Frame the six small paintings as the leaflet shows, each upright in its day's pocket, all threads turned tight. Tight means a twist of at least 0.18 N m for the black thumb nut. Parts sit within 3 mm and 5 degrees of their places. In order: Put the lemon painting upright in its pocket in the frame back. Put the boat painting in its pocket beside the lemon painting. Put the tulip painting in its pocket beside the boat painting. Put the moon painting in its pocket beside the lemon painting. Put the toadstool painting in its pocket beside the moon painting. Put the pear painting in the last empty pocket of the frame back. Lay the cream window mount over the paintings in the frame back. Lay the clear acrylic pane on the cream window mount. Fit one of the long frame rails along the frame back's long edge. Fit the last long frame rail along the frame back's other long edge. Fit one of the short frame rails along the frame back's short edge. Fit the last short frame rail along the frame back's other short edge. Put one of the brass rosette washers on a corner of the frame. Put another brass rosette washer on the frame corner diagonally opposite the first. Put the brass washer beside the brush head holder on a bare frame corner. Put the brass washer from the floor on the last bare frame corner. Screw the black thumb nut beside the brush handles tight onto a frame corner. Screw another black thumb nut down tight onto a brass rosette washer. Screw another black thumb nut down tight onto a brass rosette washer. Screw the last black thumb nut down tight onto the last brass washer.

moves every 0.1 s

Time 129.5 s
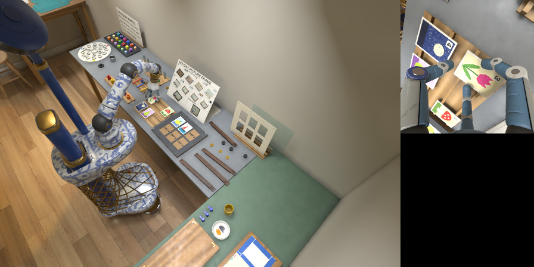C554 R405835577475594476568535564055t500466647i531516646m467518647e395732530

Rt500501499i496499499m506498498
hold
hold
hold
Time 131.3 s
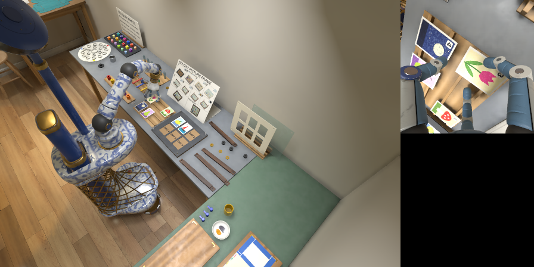C554 R405835577475594476568535564075t500453647i538519645m459524647e395732530

Ri511511502
Ri511511502
Ri510511501
hold
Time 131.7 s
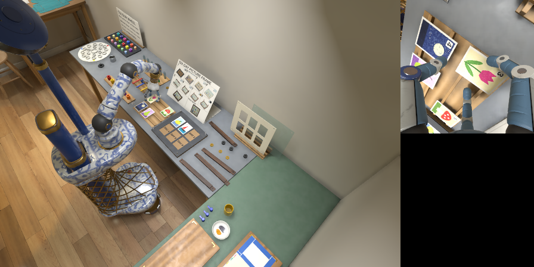C554 R405835577475594477568534565079t500452647i542522646m459524647e395731530

Ri508510501
Ri507510501
R500496500i498499500
R500487499i493494500
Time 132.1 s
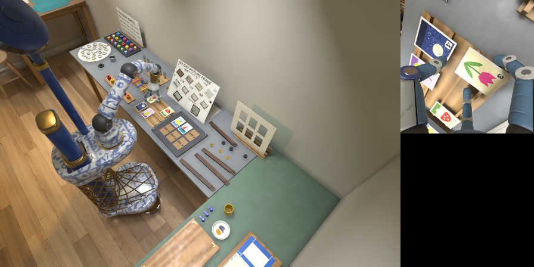C554 R405836577475594476568535564086t500452647i549532647m459524647e395732530

R500483500t500502500i498495500m501499500
R500482500i497496500
R500487500i497497500
R500493500
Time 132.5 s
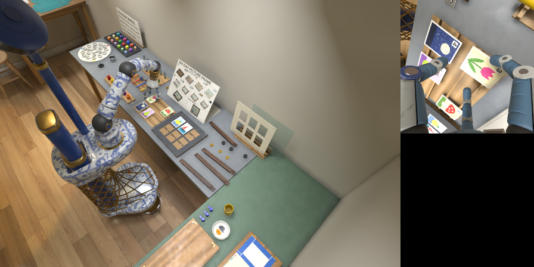C554 R405829577475594476568535564081t500454647i545526647m459523647e394728528

Ri496498500
Rt500502500m503499500
Rt500500499i498499500m501500500
Rt500499500
R500501500t500499500i499499500
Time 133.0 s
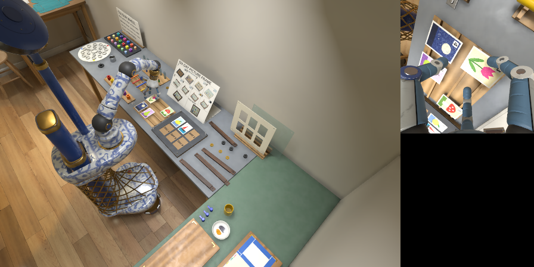C554 R405829577475594476568535564076t500454646i541524647m461523647e394728528

R498508502
R496516504t500503500i498498500m503498500
R496519504t500508500i493496500m508496500
R498516502t500512500i489494500m511494500
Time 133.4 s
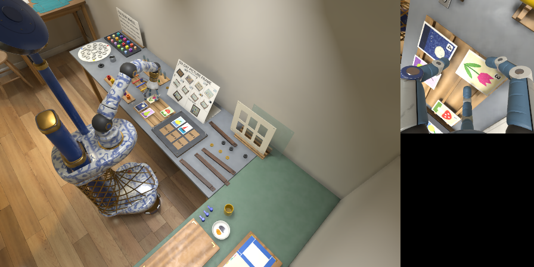C554 R404835578475594475568535564067t500458647i537521647m465521647e394732531

R499509500t500512500i489494500m510494500
Rt500505500i495497500m501499500
Ri497500499m503499499
Rt500502499i493498498m508497498
Ri493498498
hold
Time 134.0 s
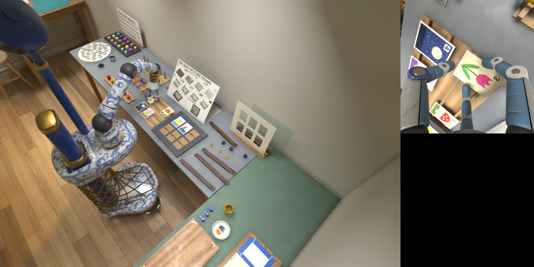C554 R404836578475594476568535564055t500468646i534517647m467516647e394732531

hold
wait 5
R500491500
R501481498
R508476491
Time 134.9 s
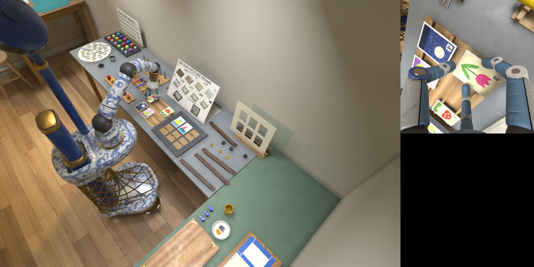C554 R404832578475594476568535564055t500469646i534517647m467516647e394731530

R516478482499500501500
R525483472
R531487465499501501500
R535490461
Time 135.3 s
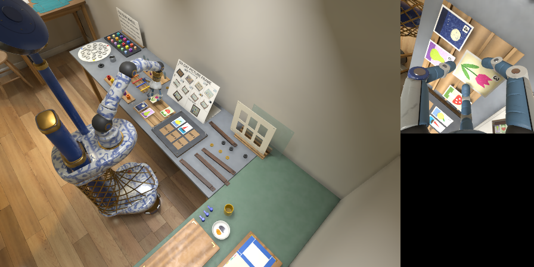C554 R413825568474593475568536563055t500469646i534517647m467516647e397724523

R537493460
R537495460499500501500
R536496460498500501500
R536496460
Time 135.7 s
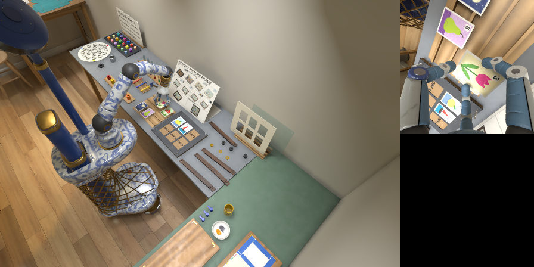C554 R427823553473593475568537563055t500469646i534517647m467516647e403720514

R536497459499501500500
R536498459499501500500
R536499460
R536500460499500500500
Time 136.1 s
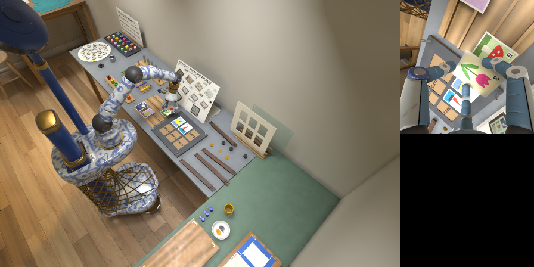C554 R444822534472592474569538562055t500469646i534517647m467516647e409720507

R536500460499501501500
R536501460
R536502460499500500500
R536502459498500500500
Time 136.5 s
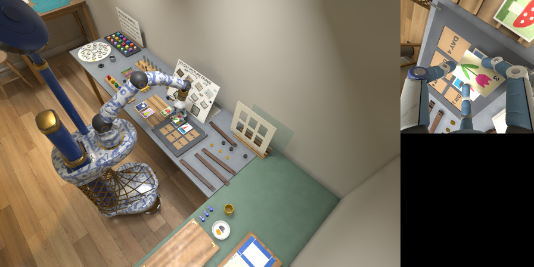C554 R459822517470592473569540561055t500469646i534517647m467516647e417723500

R536503460
R536505460499501500500
R535507461
R532510464499500500500
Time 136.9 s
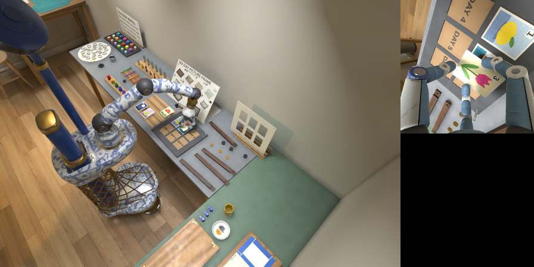C554 R474824500469591472569541559055t500469646i534517647m467516647e425731493

R528513468499500500500
R518516479
R509517489
R503511496
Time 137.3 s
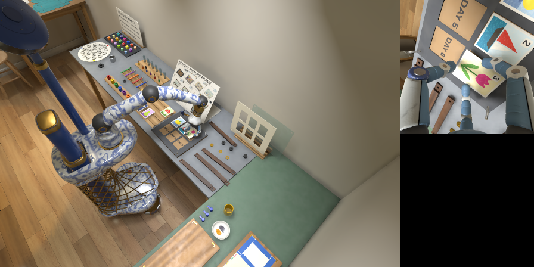C554 R482830491469591472569542559055t500469646i534517647m467516647e431739490

hold
hold
hold
R500500501
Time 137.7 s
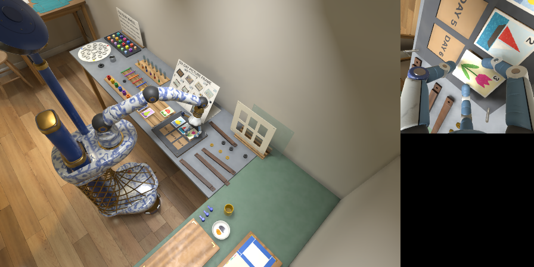C554 R482831490469591471569542559055t500469646i534517647m467516647e431739490

hold
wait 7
R500503499
R500506499
R500507498501499500500
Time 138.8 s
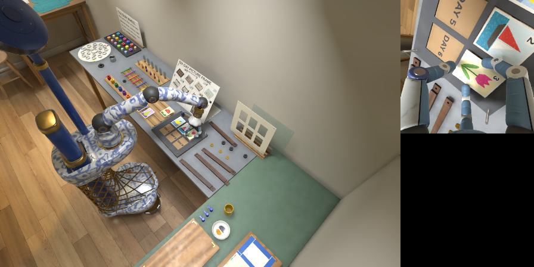C554 R482832490469591471569542559055t500469646i534517647m467516647e431740490

R500506499
R500504499
hold
hold
